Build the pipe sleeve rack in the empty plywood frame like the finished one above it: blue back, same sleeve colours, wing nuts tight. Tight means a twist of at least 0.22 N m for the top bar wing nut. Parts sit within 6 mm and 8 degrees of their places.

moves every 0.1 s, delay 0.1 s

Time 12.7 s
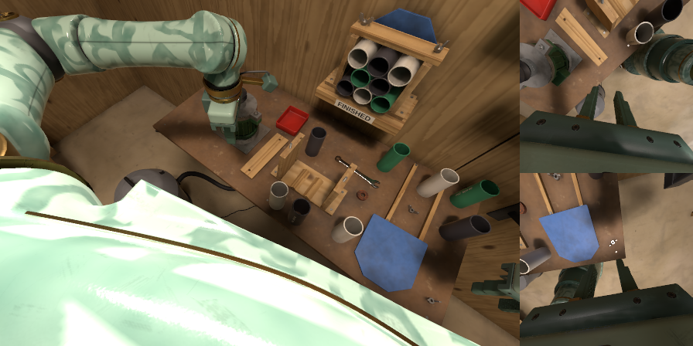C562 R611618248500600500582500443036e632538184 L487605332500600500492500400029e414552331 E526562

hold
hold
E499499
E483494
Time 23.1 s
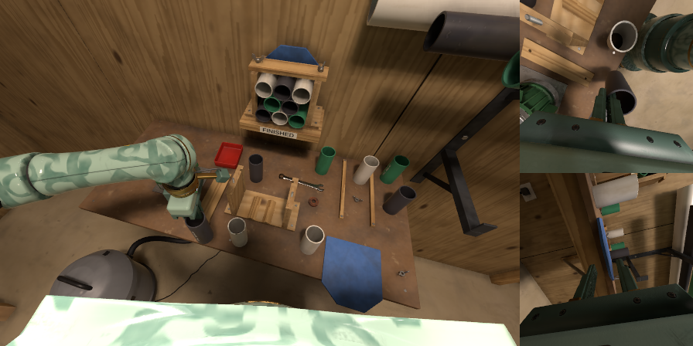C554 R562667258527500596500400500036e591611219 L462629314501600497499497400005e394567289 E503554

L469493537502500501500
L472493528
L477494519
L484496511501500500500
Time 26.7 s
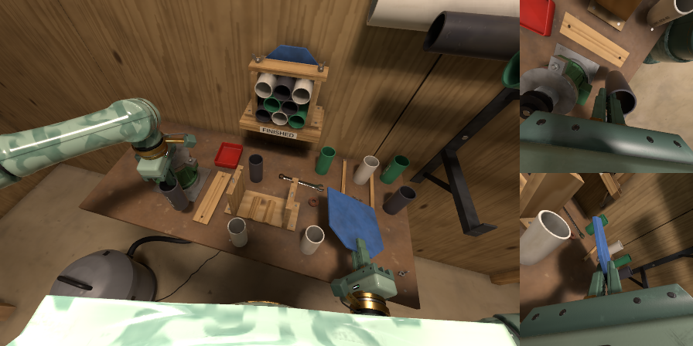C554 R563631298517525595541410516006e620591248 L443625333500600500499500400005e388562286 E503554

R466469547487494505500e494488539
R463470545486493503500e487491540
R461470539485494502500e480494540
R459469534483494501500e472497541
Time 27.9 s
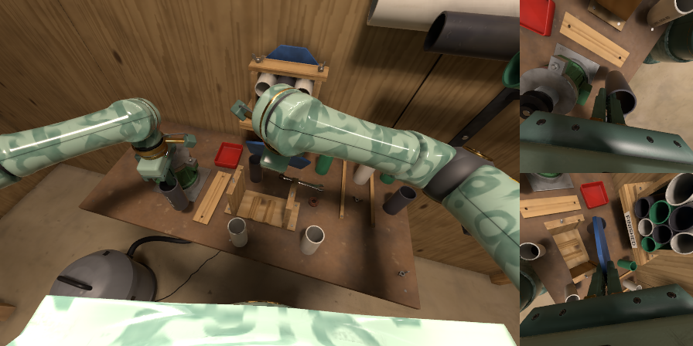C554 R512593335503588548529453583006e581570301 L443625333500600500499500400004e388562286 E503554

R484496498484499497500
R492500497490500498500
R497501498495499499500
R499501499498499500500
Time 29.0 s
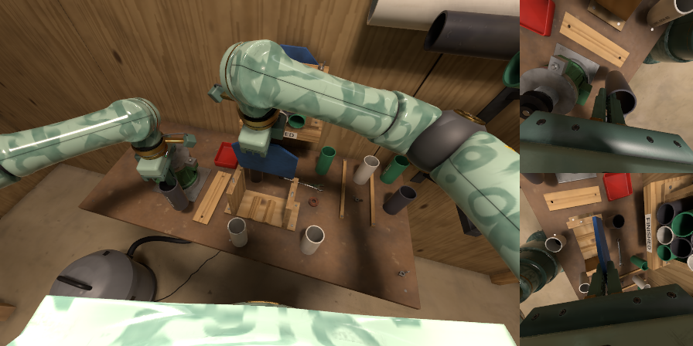C554 R505592334507596527525472593006e571558307 L443625333500600500499500400004e388562286 E503554

hold
R500501499499500499500
R500503499
R500504499
R501505499499499500500
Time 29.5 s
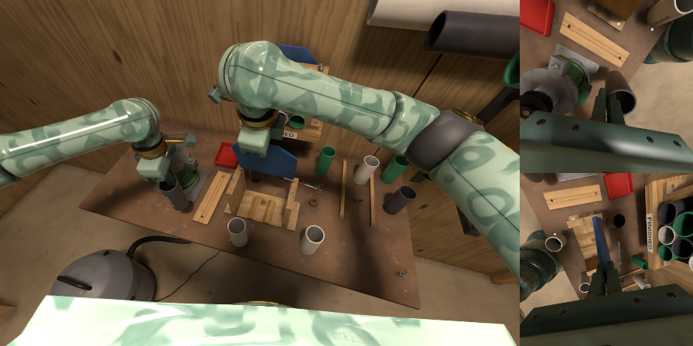C554 R505593334508596526525473593006e570558307 L443625333500600500499500400004e388562286 E503554

R501505499
R501504499
R500499499
hold
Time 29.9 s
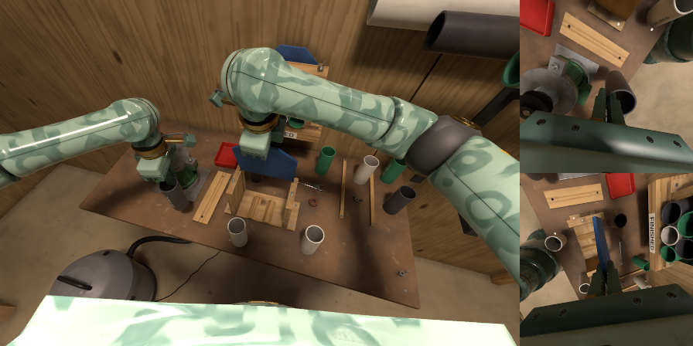C554 R505594334507596526524473593006e571560307 L443625333500600500499500400004e388562286 E503554

hold
hold
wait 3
R500501500
R500503500
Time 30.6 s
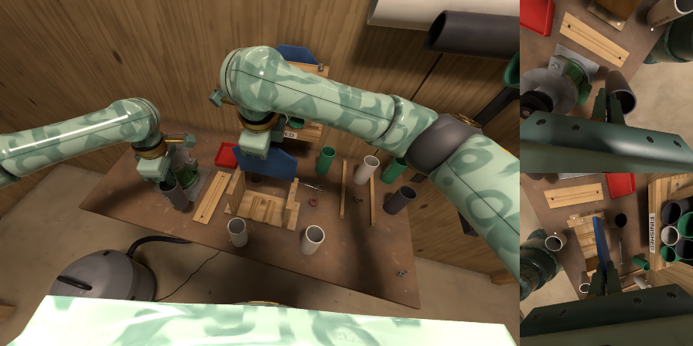C554 R505594334507596525524474593006e570559307 L443625333500600500499500400004e388562286 E503554

R500499499
hold
hold
hold
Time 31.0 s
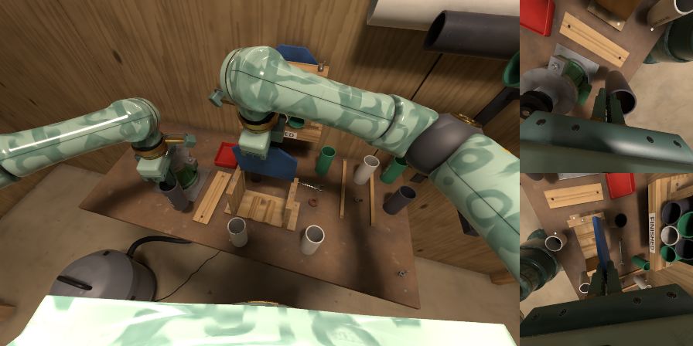C554 R505594334507596525524474593006e570559307 L443625333500600500499500400004e388562286 E503554

hold
hold
hold
R499500500
R499500499
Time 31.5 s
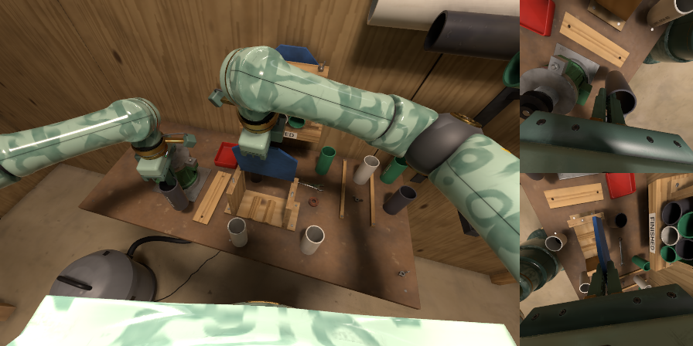C554 R505594334507596525524474593006e570559307 L443625333500600500499500400004e388562286 E503554

R499500498
R500500497
R500501498
R501501502499500501500
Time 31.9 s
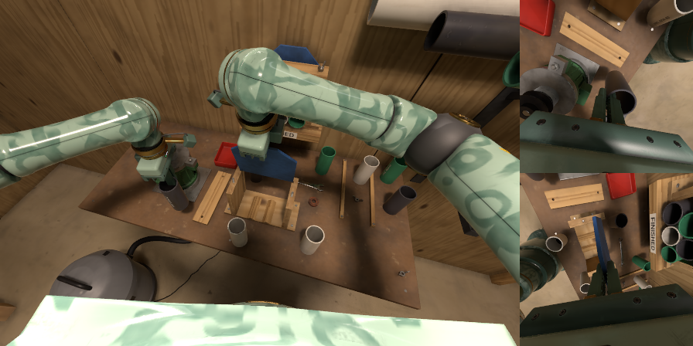C554 R504594333507596525524474593006e570559307 L443625333500600500499500400004e388562286 E503554

R502500505497500501500
R502500504
hold
hold
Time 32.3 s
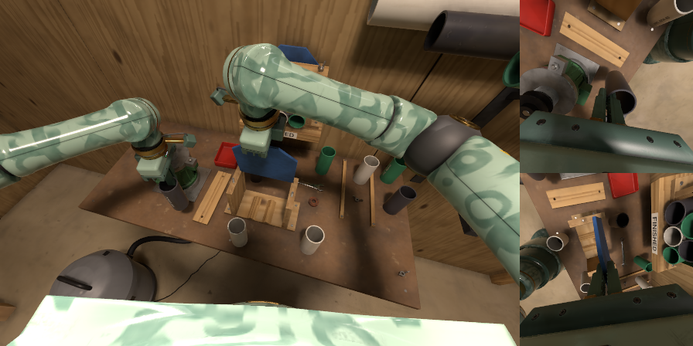C554 R505595334506597522525477594006e570560307 L443625333500600500499500400004e388562286 E503554

hold
R502498506496500501500
R504498512492500503500
R504499514490500503500
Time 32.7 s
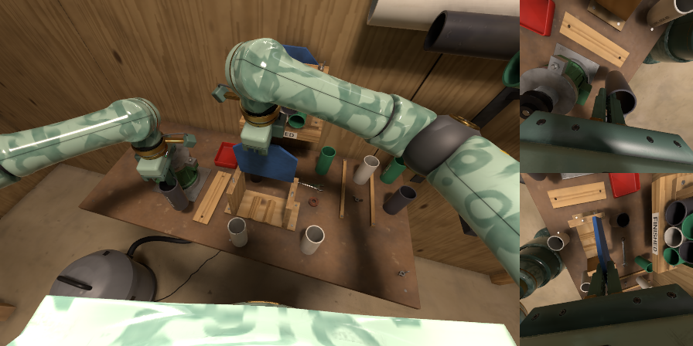C554 R505595336505598517525482595006e570560307 L443625333500600500499500400004e388562286 E503554

R504501513491500503500
R504503512492500503500
R503507510494500502500
R502510506496500501500
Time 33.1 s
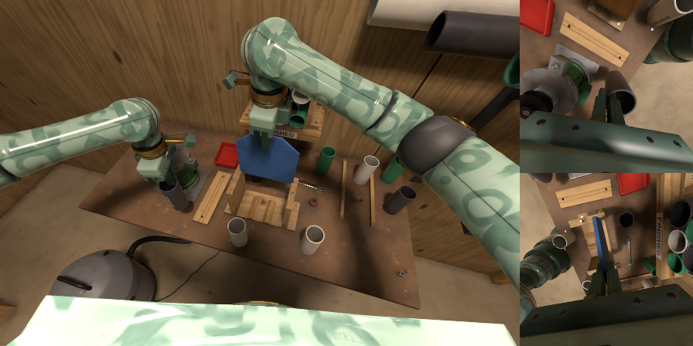C554 R507596342501600502525498597006e569560307 L443625333500600500499500400004e388562286 E503554

R501514503e495513496
R501519502500500500500e496518494
R501525501
R501529501501500500500
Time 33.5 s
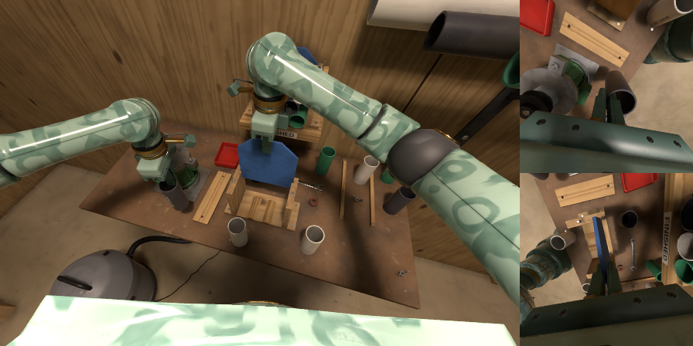C554 R507603343500600498525502597006e567565306 L443625333500600500499500400004e388562286 E503554

R501532501
R501532501
R501531501
R502530502
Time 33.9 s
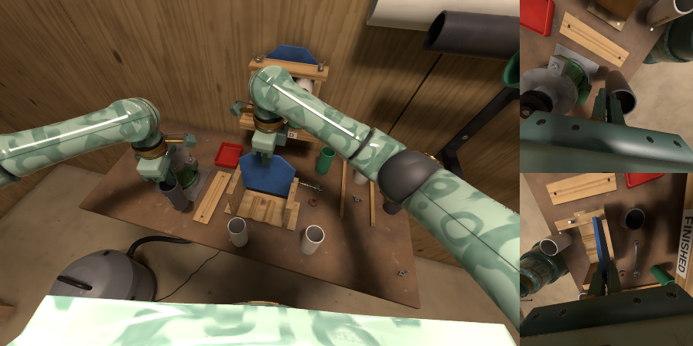C554 R507616343499600498526502597006e565573302 L443625333500600500499500400004e388562287 E503554

R502526502
R502520502
R502513502500500499522
R502507502
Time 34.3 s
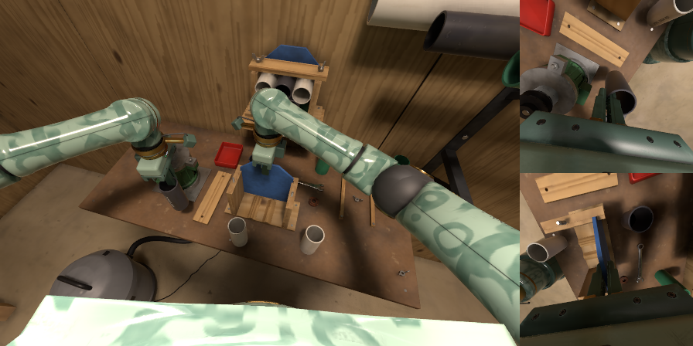C554 R507626343500600499526501597006e564579299 L443625333500600500499500400004e388562287 E503554

hold
hold
hold
hold
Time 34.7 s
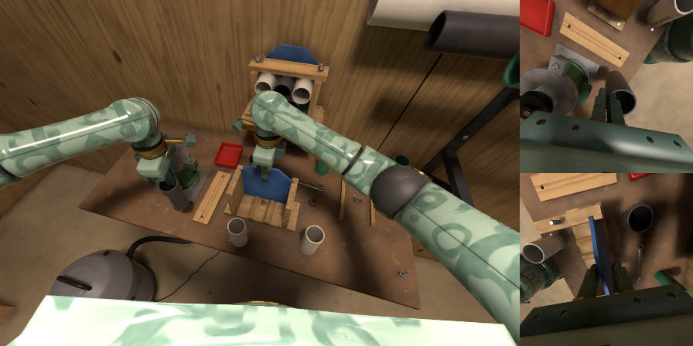C554 R507627343500600499526501597028e564579299 L443625333500600500499500400004e388562286 E503554

hold
R500495500
R500489499
R499481498501501501500
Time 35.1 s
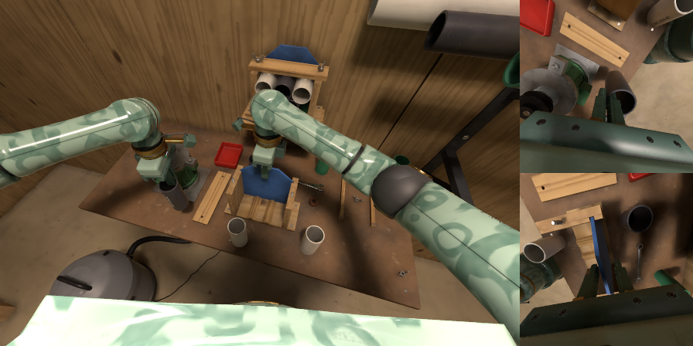C554 R507626343500600499525501597028e564579299 L443625333500600500499500400004e388562286 E503554

R497475495502501502500e505495503
R490479485504503505500
R483488473506506508500
R476503462507508512500
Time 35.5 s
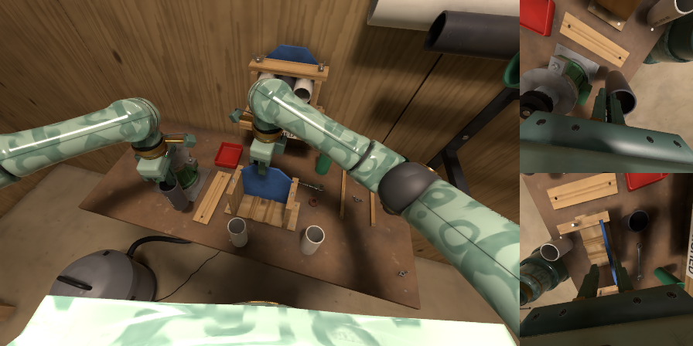C554 R504617339495600504529498596028e567578299 L443625333500600500499500400004e388562286 E503554

R472516456508510515500
R472524457507510517500e509544463
R476525462506509517500
R482524470505507515500
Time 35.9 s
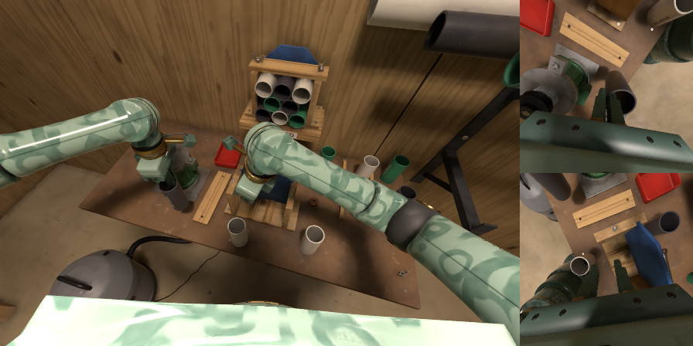C554 R493624321474595516543496590028e572591289 L443625333500600500499500400004e388562286 E503554

R487520479503505511500
R493515488502504507500
R497510494501502504500
R499505498
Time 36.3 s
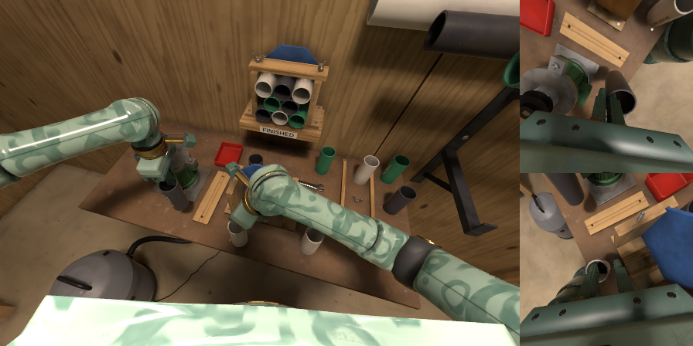C554 R488632313462590523551499586028e575602276 L443625333500600500499500400004e388562286 E503554

R500502499500500501500
R500500500
hold
hold
hold
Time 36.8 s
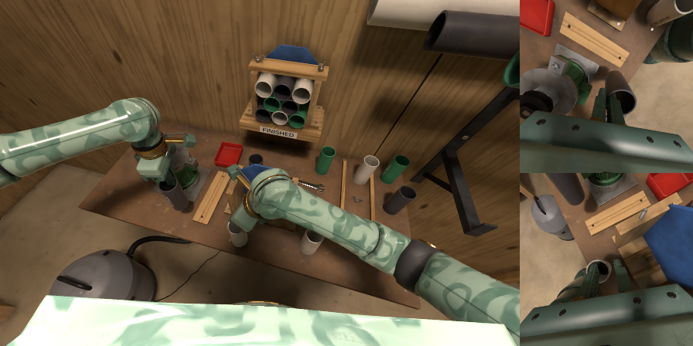C554 R488633313461589523551500586028e575603275 L443625333500600500499500400004e388562286 E503554

R499507500
R498515499
R498521499
R499524499
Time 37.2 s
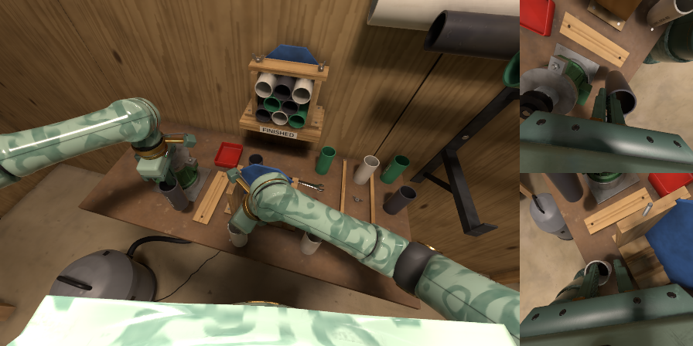C554 R488637313461589523551500586028e575603274 L443625333500600500499500400004e388562286 E503554

R500522499
R500516500500500500472
R500508500
R500502499
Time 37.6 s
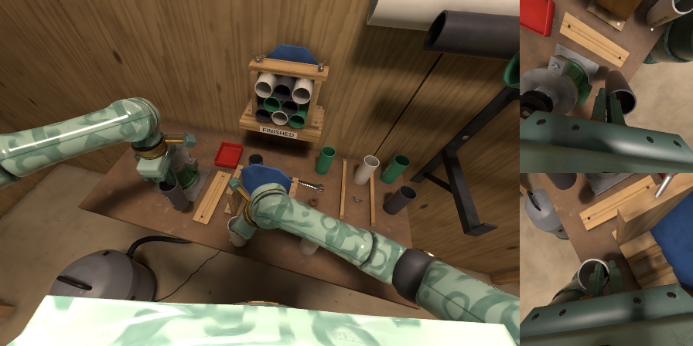C554 R487645313461589523551500586009e575605271 L443625333500600500499500400004e388562286 E503554

hold
R501501499
R501497500501500499500
R502491500504499498500
R504478502511498495500
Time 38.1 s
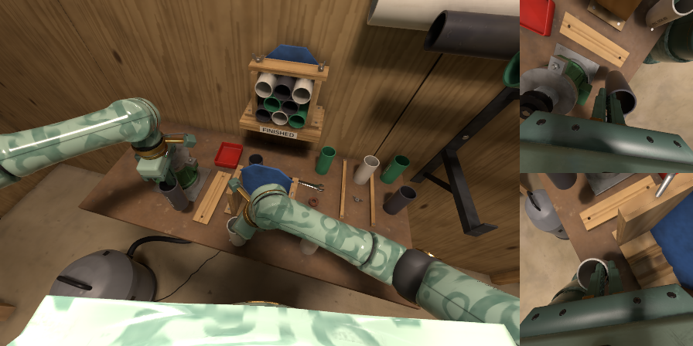C554 R487645313461589524551499586008e575605271 L443625333500600500499500400004e388562286 E503554

R508469504519496491500
R511470508529494486500
R513476510536493483500
R512488511539493482500e507498501
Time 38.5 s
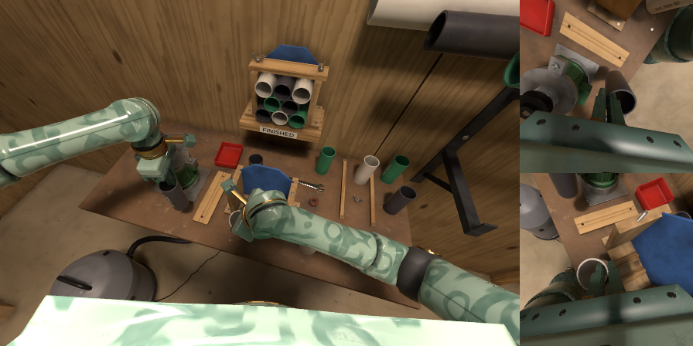C554 R491635315470584546544469585008e576605272 L443625333500600500499500400004e388562286 E503554

R510500510540493482500e508496503
R510509507541493483500e506498501
R510512503540494485500e502501499
R509513499536494486500
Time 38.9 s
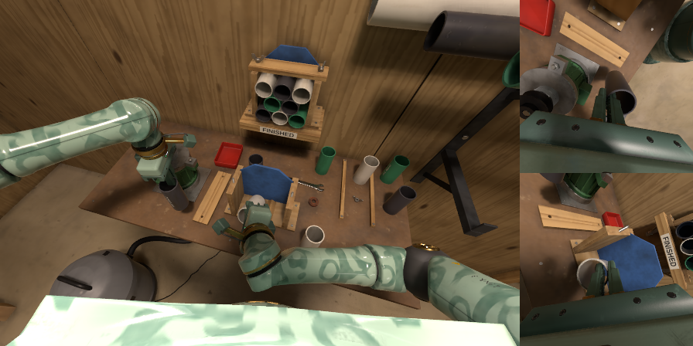C554 R495634320481549585521417552008e579604273 L443625333500600500499500400004e388562286 E503554

R508513497532495488500
R506510497522497492500
R503506498512499496500
R502503500505500498500
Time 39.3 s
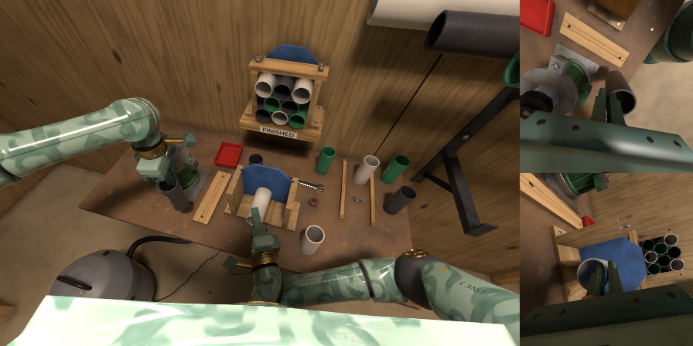C554 R499639319480509598504401510008e577605270 L443625333500600500499500400004e388562286 E503554

hold
hold
hold
R500500500501500500500
hold
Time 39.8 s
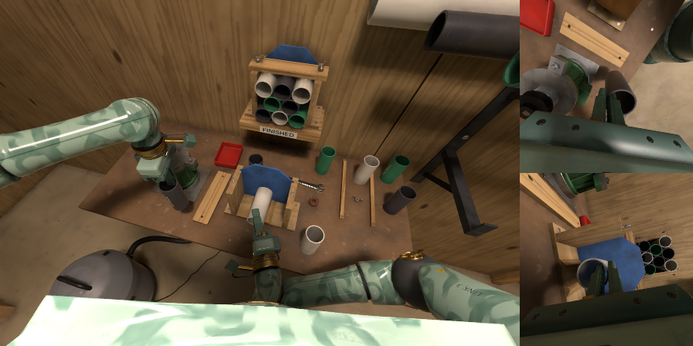C554 R499640319480505598502400505008e576606270 L443625333500600500499500400004e388562286 E503554

hold
hold
R500504501
R501509502
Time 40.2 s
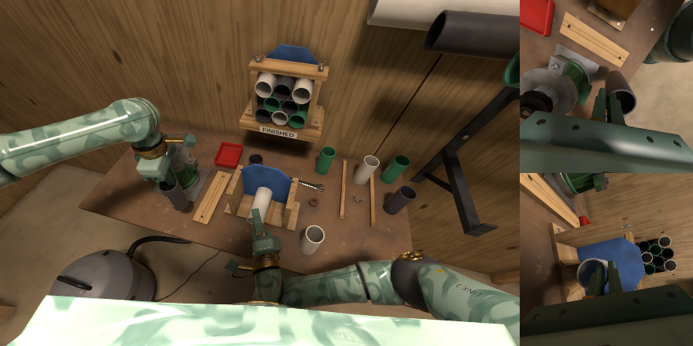C554 R499640319480504598502400505008e576606269 L443625333500600500499500400004e388562286 E503554

R501515503500500499500
R500518504
R500517504e491500501
R501513503
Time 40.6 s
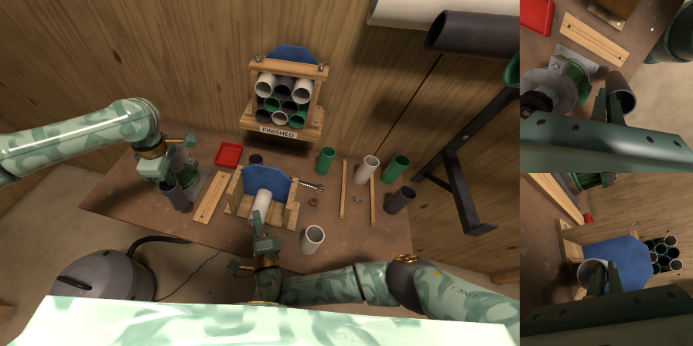C554 R499647321480504598501400504008e573607268 L443625333500600500499500400004e388562286 E503554

R501509502
R501506501500500500528
R500503500
R500501500
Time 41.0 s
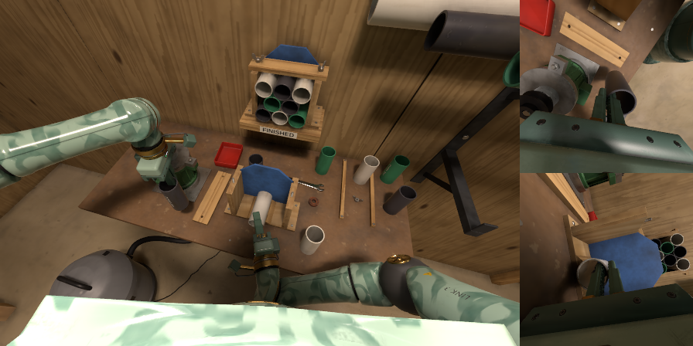C554 R500651322480504598501400504022e570607268 L443625333500600500499500400004e388562286 E503554

hold
L501500499
L508502493
R500499499 L516504485501501499500
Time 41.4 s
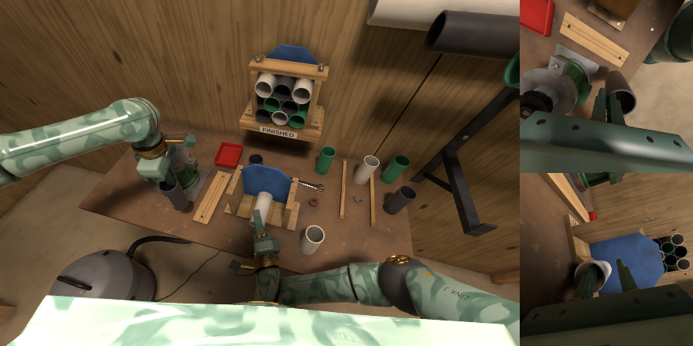C554 R500652322480504598501400504036e570607268 L443625333500600500499500400004e388562286 E503554

R499499495 L529505473502503496500
R498499490 L541504463504504492500
R498497483 L549499461507505489500
R500493478499502501500 L555493465511506486500
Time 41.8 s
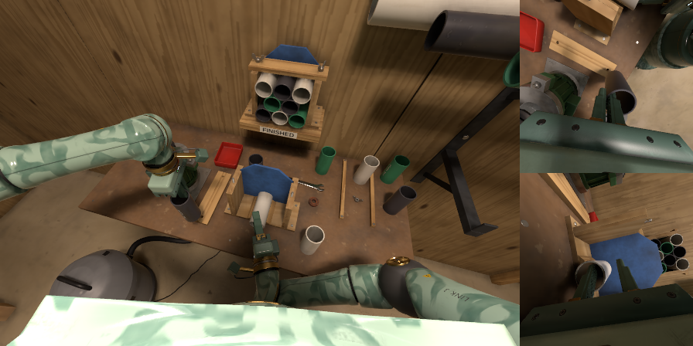C554 R499651320480504598501400504036e570608267 L455627323506600504496504400004e389565285 E503554

R511483479498505503500 L559487476517505485500
R525473482497508505500 L559485488523503485500
R541467488496511507500e538497489 L552487499528501488500
R552465495495513508500e543493489 L542491505532499491500
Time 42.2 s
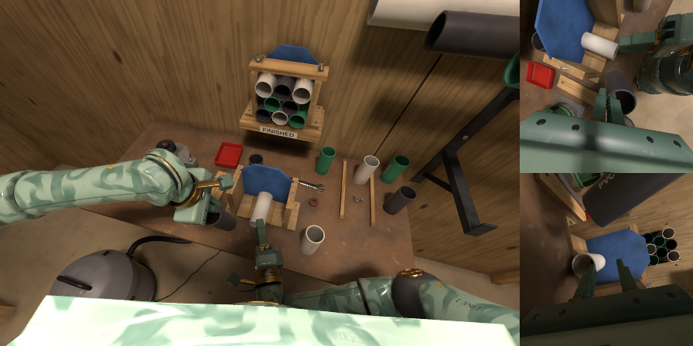C554 R504645311486507599505400508036e577609262 L480623313527592527492530405005e394574285 E503554

R557466504495514509500e544490489 L528498508533497494500
R558469511495515511500e540489488 L515505509534496496500
R556472521493518515500e532489490 L505512509534496498500
R552476531492520518492e522490494 L500517508534496500500
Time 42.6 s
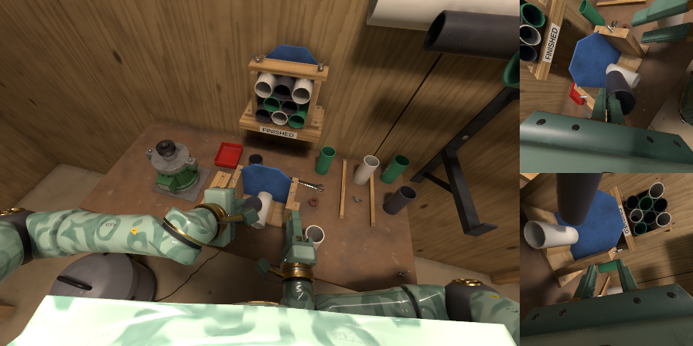C554 R527631312504516599521403515036e596605258 L493622316533566567500571430005e402589279 E503554

R544481541490522520500e509495500 L496524509533497502500
R536487546488523522500e497500506 L494528509531497503500
R530492550487523524500e487502513 L494529508527498503500
R527495552486523526500e480502519 L496527506522499503500
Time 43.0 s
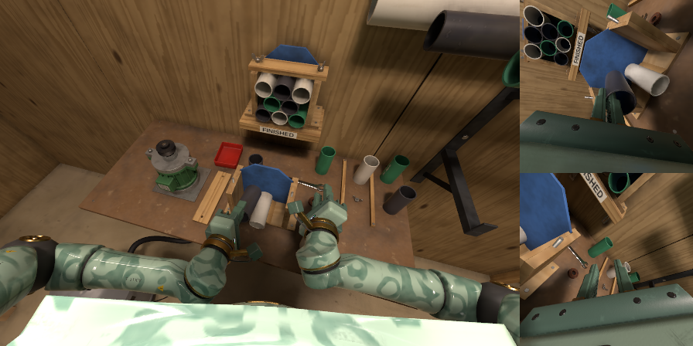C554 R546623329527536589553417518028e601603258 L492631319528527592501596471005e407598272 E503554

R524498552486523527500e475501524 L498519504514499502500
R523500551485523526500e472497530 L500510503507499501500
R523503550484522526500e472491535 L500505502
R523505549484522527500e474485539 L499502501501500501500
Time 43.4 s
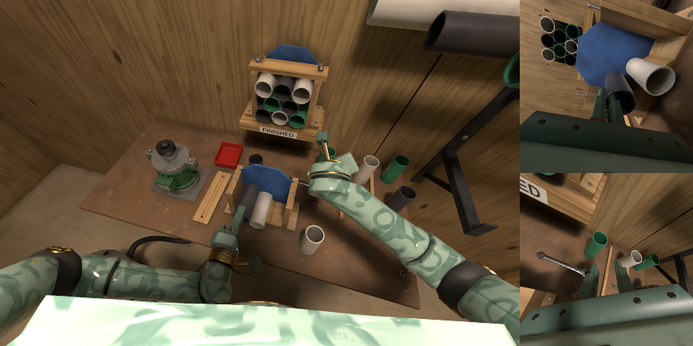C554 R557622352535566567584447509028e591603268 L492639321526506596499600494004e413602269 E503554

R521509544485522527500e478479540
R517513537485520525500
R512516527487517522500
R508517518489515519500
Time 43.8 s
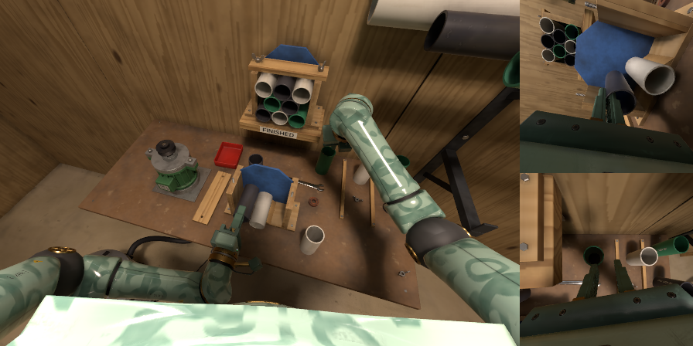C554 R566626371521590538598482488028e581594284 L492640321526505596498600495004e413602269 E503554

R504514510493510513500
R500509504496506507500
R500505501498503503500
hold
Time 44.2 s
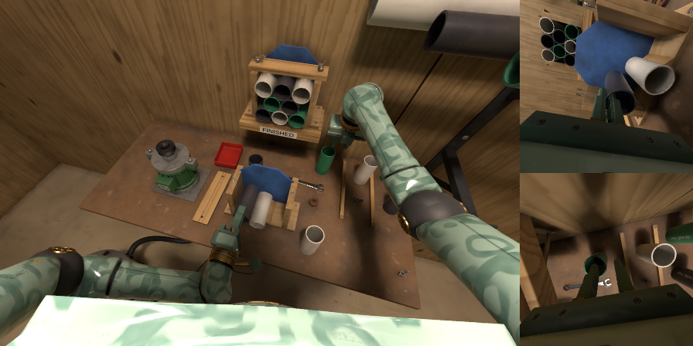C554 R568632376508597524597499474028e578587292 L491640321526505596498600495004e413602269 E503554

hold
R500500500
hold
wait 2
R499504500 L499505501
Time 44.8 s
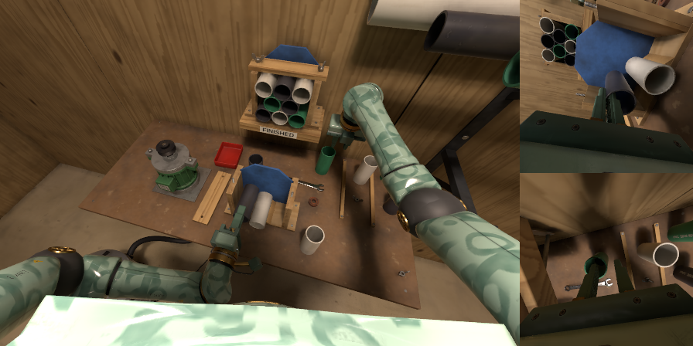C554 R568633376507597523596499473028e578586292 L491640321526505596498600495004e413602269 E503554

R498509500 L498510503
R498515500 L498515504500500499500
R498520500 L498518505
R498521500 L498517505
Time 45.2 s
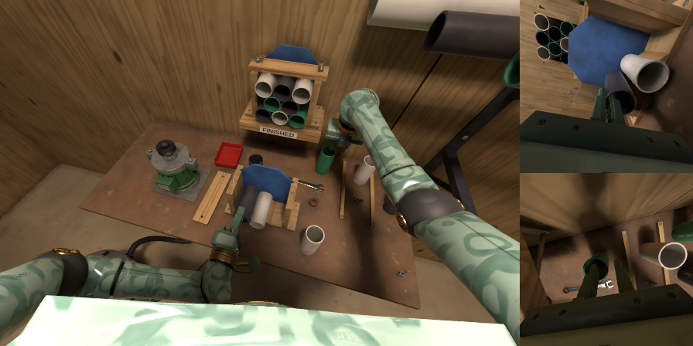C554 R568638376507597523596499473028e577586292 L491645323526505596499600495004e414603269 E503554

R499519500 L498514504
R500514500 L499509502
R500510499500500500472 L500506501500500500532
R500505499
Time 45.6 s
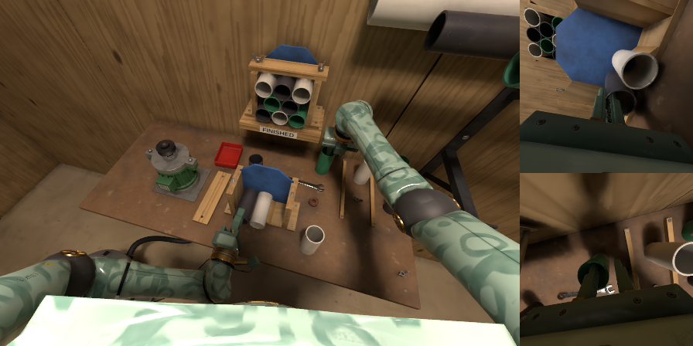C554 R567646377507597523596499473028e576587292 L490650324526505596499600495005e417605268 E503554

hold
hold
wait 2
R500499500 L499500499
R500496500 L498500496
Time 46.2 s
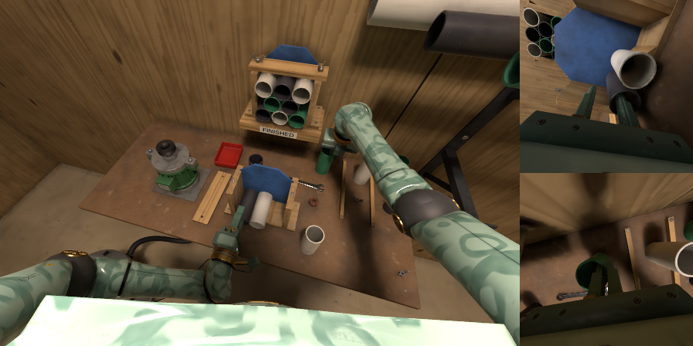C554 R567646377507597524596500473006e576587292 L490651325526505596499600495036e417605268 E503554

R500490499 L498499491
R501479494 L496496484499499499500e494500495
R502469486 L494492480496497498500e491499493
R502462476501499500500 L495480485492493494500
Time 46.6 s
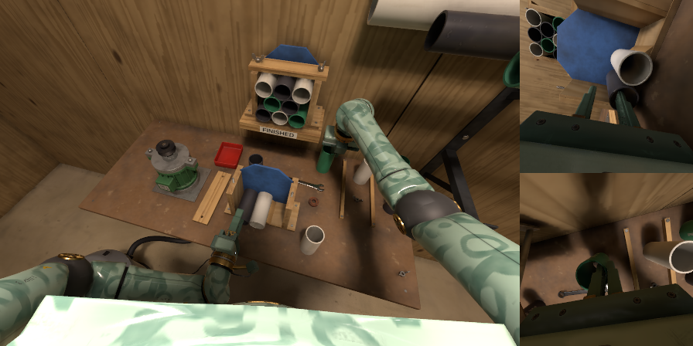C554 R567642375507597523596499473006e577588291 L489650321526506596500600494036e416605266 E503554

R503461467503498498500 L496467495487489490500
R502466464509495494500e516525467 L498458509483487487500
R500471465515491490500 L500453520480485484500
R495475468522486485500 L502454530479485483500e507500508
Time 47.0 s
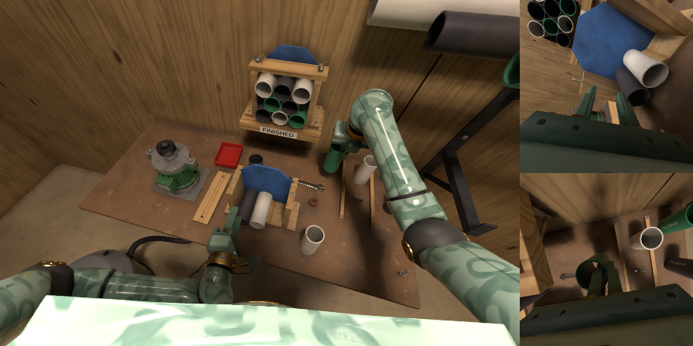C554 R569626363510595531597497477006e583597280 L487638319513521597515596477036e411604263 E503554

R489476471528483481500 L502456536479486482500e514501515
R483477473531482480500 L501463540478488481500e518500519
R478478474532482479500 L501471544477490481492e521498523
R473478475532483479500 L503480549476493482500e523493529
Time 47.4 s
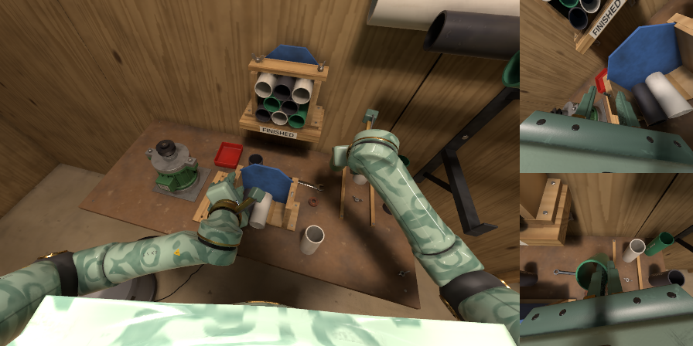C554 R565616350520571568597478494006e596604261 L487619334504549587546576455036e416604269 E503554

R469479476532484479500 L506491551475495482500e523487533
R464480477532485479500 L510503550475497483500e521483534
R461481476532487479500 L513515547476499484500
R456482474532488478500 L514524540478500487500
